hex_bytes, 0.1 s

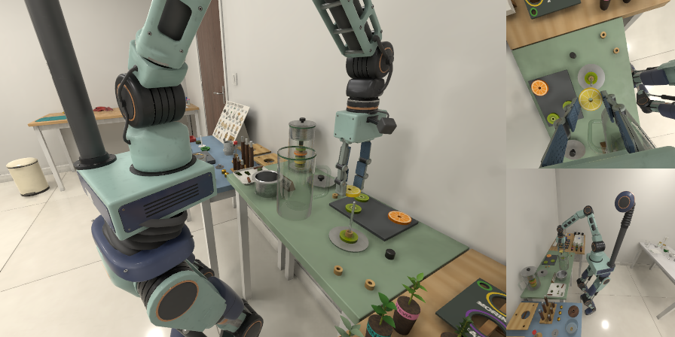R 237 272 505, 1 100 0, -90 1 -44, 49. Base. Camera 1205, -1 40 92, 100 3 0

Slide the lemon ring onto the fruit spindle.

85882081B800800800A57800800800
